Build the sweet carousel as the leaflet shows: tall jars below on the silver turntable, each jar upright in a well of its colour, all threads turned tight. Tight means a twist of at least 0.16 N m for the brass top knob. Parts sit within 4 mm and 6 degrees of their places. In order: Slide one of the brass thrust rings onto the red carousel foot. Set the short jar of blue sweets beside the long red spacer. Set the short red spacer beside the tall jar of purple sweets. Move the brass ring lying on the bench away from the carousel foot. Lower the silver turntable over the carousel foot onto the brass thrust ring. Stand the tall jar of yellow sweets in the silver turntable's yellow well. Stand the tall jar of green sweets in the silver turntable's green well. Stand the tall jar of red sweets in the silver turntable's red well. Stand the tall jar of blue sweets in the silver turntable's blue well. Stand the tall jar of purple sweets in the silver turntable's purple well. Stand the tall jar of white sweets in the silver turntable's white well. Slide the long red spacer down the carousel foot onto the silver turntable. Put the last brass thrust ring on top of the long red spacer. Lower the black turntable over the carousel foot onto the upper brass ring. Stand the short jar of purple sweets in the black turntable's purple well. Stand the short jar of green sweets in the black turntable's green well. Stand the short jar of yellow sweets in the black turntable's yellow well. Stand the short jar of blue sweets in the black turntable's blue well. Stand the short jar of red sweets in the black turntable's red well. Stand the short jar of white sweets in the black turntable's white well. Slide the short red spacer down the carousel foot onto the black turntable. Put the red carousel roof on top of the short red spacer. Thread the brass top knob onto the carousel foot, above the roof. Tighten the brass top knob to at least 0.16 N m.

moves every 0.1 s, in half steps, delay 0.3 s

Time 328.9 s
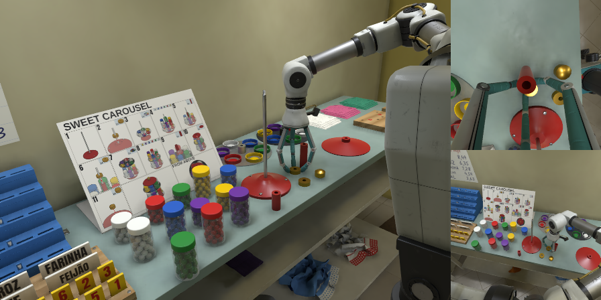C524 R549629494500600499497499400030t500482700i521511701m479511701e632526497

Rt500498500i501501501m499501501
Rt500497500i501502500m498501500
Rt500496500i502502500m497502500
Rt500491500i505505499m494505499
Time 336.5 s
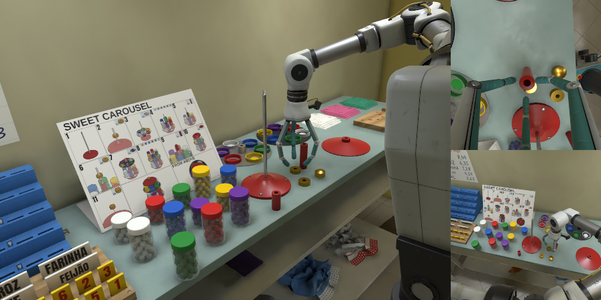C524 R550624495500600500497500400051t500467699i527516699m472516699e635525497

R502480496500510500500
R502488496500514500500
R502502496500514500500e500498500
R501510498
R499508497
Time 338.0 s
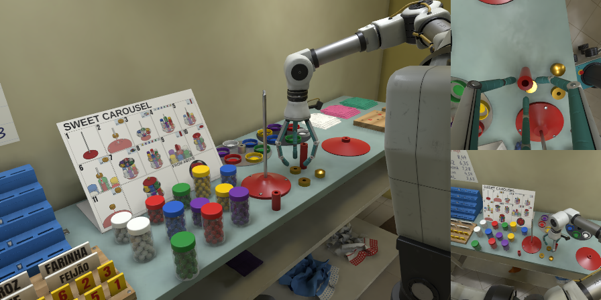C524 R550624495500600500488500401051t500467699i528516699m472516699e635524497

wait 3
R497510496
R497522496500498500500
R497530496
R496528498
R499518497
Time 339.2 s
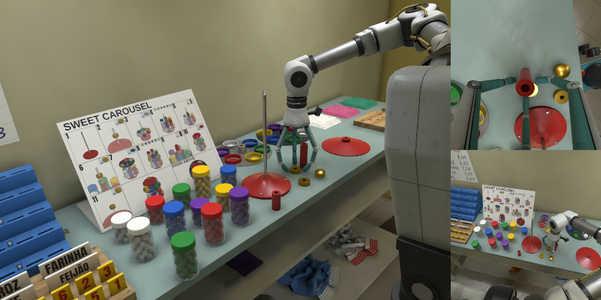C524 R550629495500600500489500401051t500467699i528516699m472516699e633526497

hold
Rt500510501i492495501m509495501
Rt500509501
Rt500510500i493496500
Rt500507499i496498499m504497499
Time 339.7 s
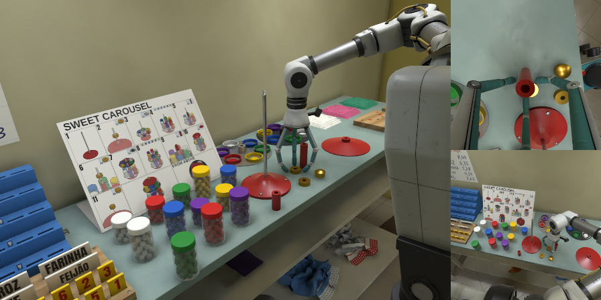C524 R550630495500600500489500401051t500468699i527516699m472516699e633527497

Ri494498498m506496498
Ri491497498m508496497
Ri489497498m510496497
Ri487497498m512498497
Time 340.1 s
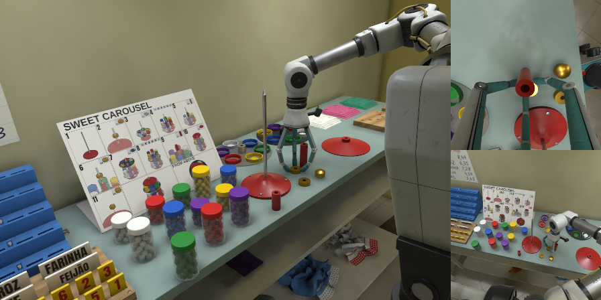C524 R550630495500600500489500401033t500480699i522512700m478512700e633527497

Ri486498497m513500496
Ri485499497m515501497
hold
hold
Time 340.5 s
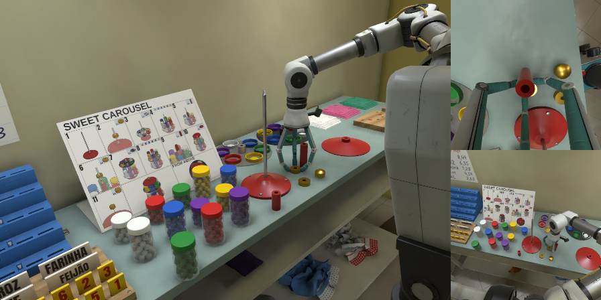C524 R550630495500600500489500401030t500482699i520510700m479510700e633527497

R499464497
R499428497
R499390497e521466488
R500370496e524460487
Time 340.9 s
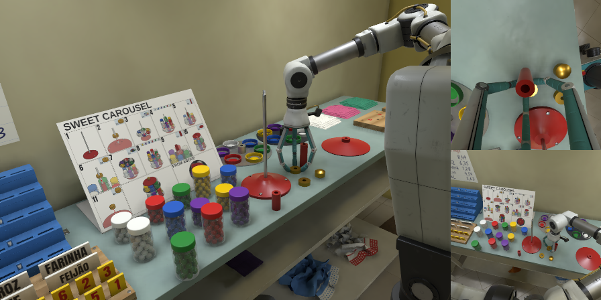C524 R550630495500600500489500401031t500482699i520511700m479513700e633527497

R500360496e520454485
R500358496
R500356496
R500356496
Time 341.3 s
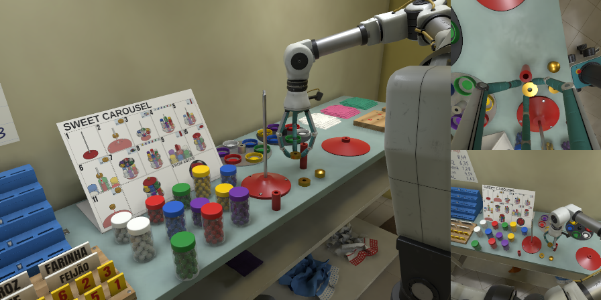C524 R549614495500600500489500401031t500482699i520511700m479513700e636522496

R500354496
R496356494e498450486
R487358485501502498500
R475364474501506498500
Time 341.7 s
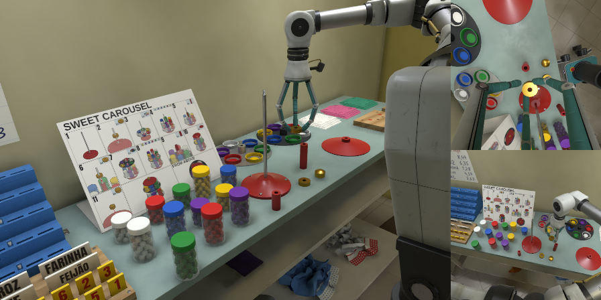C524 R549592495500600500489500401031t500482699i520511700m479513700e638515494

R455374460501516498500
R439386448500526500500
R422400435500534500500
R413412427500538500500e416434481
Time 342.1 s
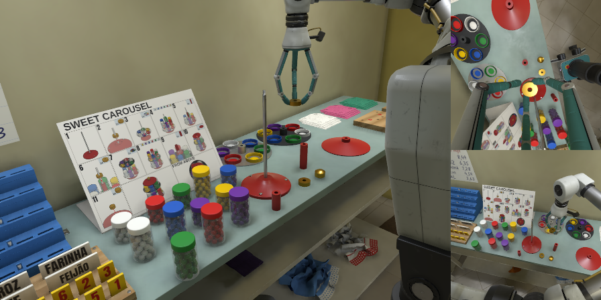C524 R547570493500600500487500401031t500482699i520511700m479513700e636507492

R411420423500538500500
R412432424500536500500
R432468438500528500500
R454504458500518500500
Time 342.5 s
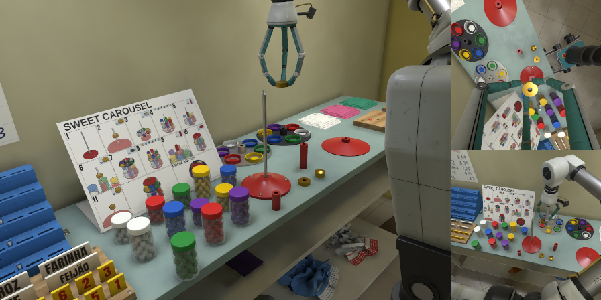C524 R536555484500600500470500405031t500482699i520511700m479513700e625497490

R476520477500510500500
R490516488
hold
hold
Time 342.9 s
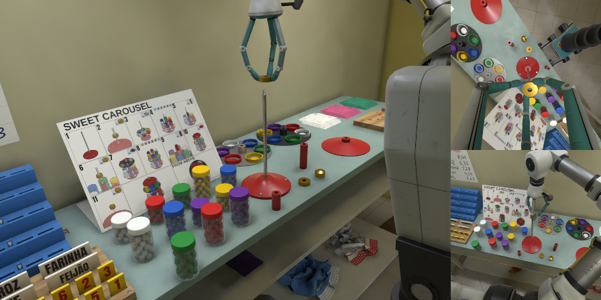C524 R525550475501600500456501410031t500482699i520511700m479513700e612489486

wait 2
R501500498
R501504498
R501508498501500503500
R501512498
